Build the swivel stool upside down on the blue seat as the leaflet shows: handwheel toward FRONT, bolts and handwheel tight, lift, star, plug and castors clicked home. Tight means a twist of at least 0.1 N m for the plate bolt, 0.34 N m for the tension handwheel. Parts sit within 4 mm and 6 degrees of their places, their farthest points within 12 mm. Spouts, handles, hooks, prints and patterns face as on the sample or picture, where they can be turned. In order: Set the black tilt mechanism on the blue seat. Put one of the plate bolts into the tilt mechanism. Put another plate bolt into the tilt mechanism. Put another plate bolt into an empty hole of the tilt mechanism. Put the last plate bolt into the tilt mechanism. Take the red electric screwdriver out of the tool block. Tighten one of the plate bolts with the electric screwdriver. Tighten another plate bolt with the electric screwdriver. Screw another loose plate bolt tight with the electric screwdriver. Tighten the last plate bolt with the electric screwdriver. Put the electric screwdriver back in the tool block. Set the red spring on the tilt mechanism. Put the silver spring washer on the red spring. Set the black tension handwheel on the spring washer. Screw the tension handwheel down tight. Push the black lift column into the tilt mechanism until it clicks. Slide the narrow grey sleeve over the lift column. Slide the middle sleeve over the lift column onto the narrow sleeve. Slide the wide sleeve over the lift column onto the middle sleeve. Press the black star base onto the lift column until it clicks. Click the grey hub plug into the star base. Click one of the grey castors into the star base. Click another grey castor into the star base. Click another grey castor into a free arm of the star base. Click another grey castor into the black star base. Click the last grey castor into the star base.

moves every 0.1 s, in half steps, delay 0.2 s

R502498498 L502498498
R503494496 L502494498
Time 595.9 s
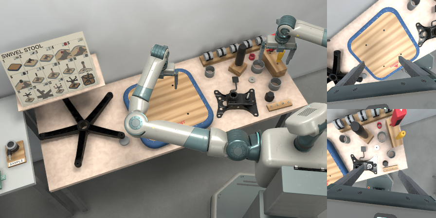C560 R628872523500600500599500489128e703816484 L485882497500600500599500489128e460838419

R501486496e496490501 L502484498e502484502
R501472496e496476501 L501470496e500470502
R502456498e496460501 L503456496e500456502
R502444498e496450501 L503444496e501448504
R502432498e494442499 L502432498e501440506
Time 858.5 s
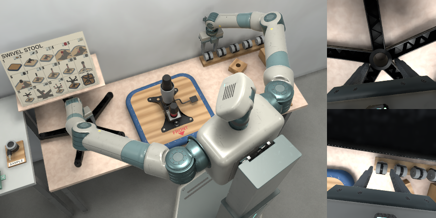C560 R553920582498600505595500532064e618816533 L378939466501600499581500558096e408825400

L556430490
L578426491502504500500
L592424493502506498500
Re492506501 L605426501502506498500e491442491
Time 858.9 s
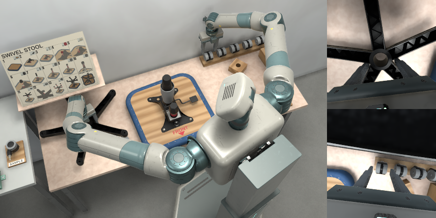C560 R553920581498600505595500532064e618815533 L385930465499600499582501557096e404815395

L608426510500506498500e498440502
L611428516500506500500e504444517
L610428522500508500500e508456525
L612430524500508500500e512454530
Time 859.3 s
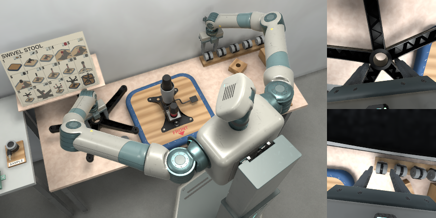C560 R553920581498600505595500532064e618815533 L403918466500600500584500555096e403805393

L611430526502508498500e515458537
L609428526502506498500
L609428526502506498500
L607426526500506500500
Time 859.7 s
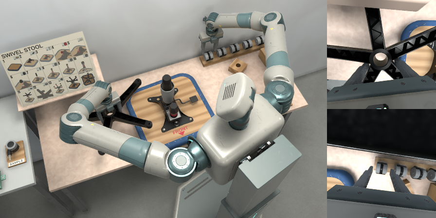C560 R553920581498600505595500532064e618815533 L422908471500600500586500551096e405797398

L603426525500508500500e526460546
L594418524e528452544
L582408520502506500500e525448534
L566394516e523442524
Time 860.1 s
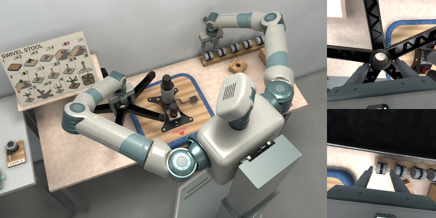C560 R553920582498600505595500532064e618816533 L440896475500600499588501548096e409789406

L553384514e520438513
L545376511502502498500e519438507
L541374510e520436503
L539372510e522434501
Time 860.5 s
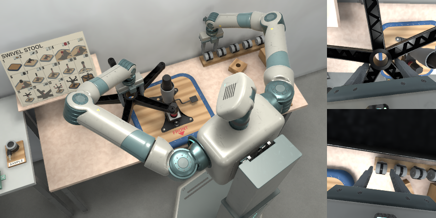C560 R553920582498600505595500532064e618815533 L450878478500600499588501547096e413779408

L539374512502502500500e526434504
L545382513502506500500e529440510
L554398516502510500500e533450521
L572422521502518500500e539462536
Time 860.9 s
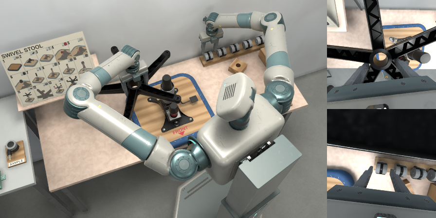C560 R553920581498600505595500532064e618816533 L457858480500600499589500546096e417767408

L589450525502528500500e547478555
L605472531502536500500e555488569
L614488535502540500500e560498577
L611496532502538500500e560502575
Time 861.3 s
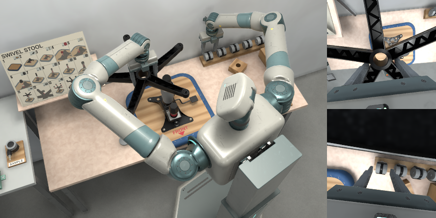C560 R553920582498600505595500532064e618816533 L474848486500600499596500529096e424762416

L599502527502534500500e555508567
L576508519504526501500e545510553
L549512511504518499500e527516536
L525512506e515514522
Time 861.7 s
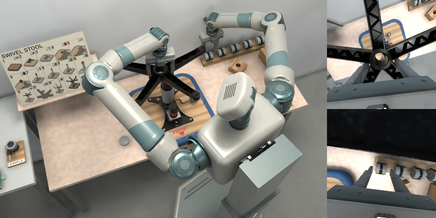C560 R553920582498600505595500532064e618816533 L489850491499600499599501510096e434762428

L510510499e506512513
Le503508508
L501496496
hold
